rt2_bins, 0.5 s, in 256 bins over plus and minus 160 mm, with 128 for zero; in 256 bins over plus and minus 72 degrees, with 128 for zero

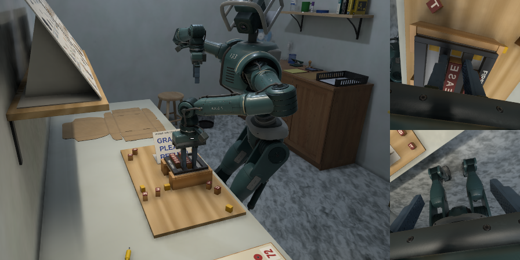R 272 -50 290, 0 0 -100, 0 -100 0, 110. L 330 413 88, 0 0 -100, 95 30 0, 27. Base. Camera 386 1398 628, -7 -92 -39, -100 7 1

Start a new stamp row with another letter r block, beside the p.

0 128 128 128 128 128 128 0 135 133 151 128 128 136 181 128 128 128
